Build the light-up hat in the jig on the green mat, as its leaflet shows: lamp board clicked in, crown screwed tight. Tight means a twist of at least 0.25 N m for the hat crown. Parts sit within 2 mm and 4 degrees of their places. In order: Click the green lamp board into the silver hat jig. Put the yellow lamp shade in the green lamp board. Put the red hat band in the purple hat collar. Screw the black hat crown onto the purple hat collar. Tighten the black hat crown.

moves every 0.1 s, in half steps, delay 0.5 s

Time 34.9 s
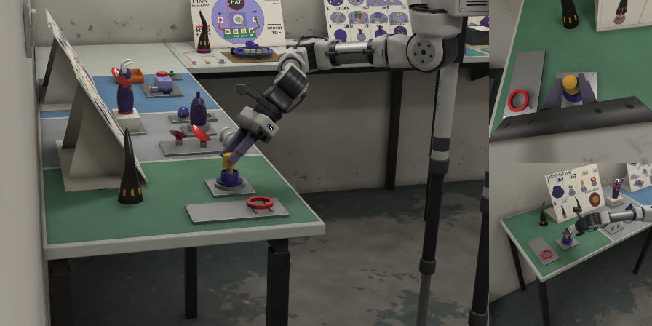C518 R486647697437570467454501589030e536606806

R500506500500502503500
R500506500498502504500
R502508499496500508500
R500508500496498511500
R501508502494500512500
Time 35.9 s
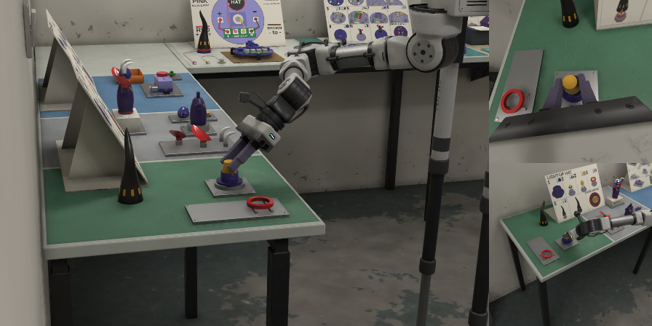C518 R486651697432564465455500589030e538612807

hold
hold
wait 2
R500494500500500500506
R500480500
R503466495500498500534
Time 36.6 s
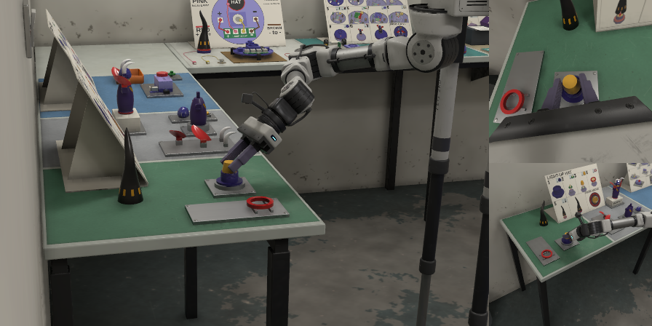C518 R486651697431563465455501589040e539613808

R508458481500496500500e487468490
R519462462502492499500
R533482436502486499500
R547504415502480499500
R554520407502478499500
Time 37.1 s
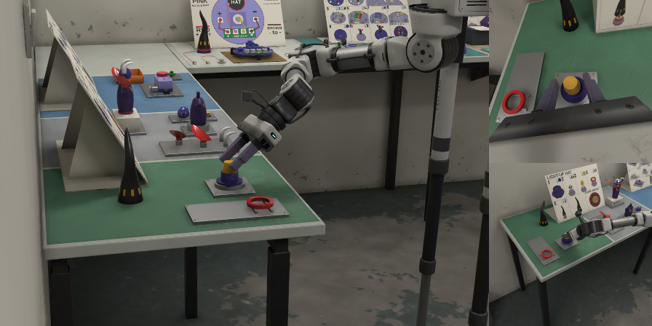C518 R486649697431563465455501589053e538612808

R555524411502478499500e476510437
R553524418499480498500e480508439
R544522430499484498500
R534518450502488499500
R522510470502492499500
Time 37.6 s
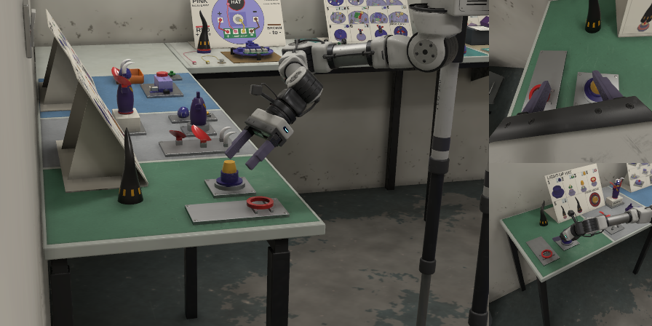C518 R494644682436564458445500583081e533608800

R510504487500496500500
hold
hold
hold
R496510498
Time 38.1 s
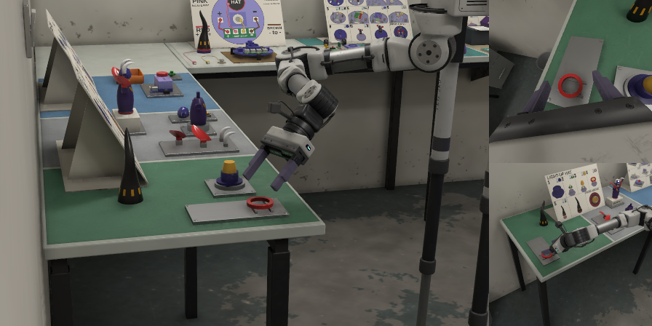C518 R505650665443565450434500575081e528610785

R493522495
R491532492
R492534493
R495532497502500499500
R496524498
R499512498500500500500
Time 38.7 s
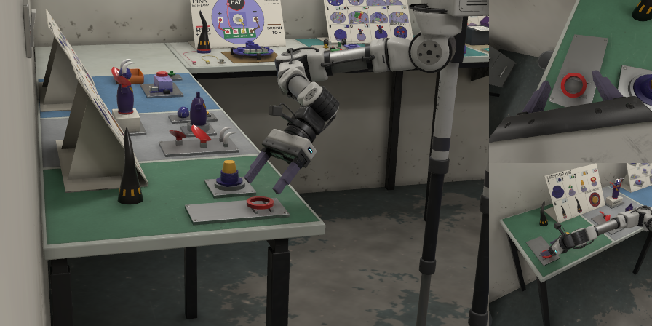C518 R506651664444565449433500574081e528611784

hold
hold
R500500500500500500460
R500500500500500500460
R500500500500500500460
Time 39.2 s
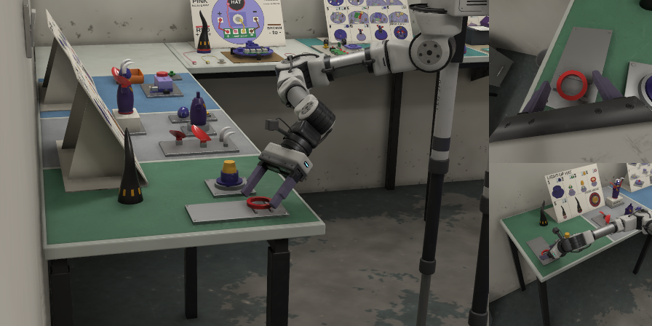C518 R504659662444566449433500574081e529615782

hold
R500500500500500500460
R500500500500500500460
R500500500500500500490
R500500500500500500490
R500500500500500500490
hold
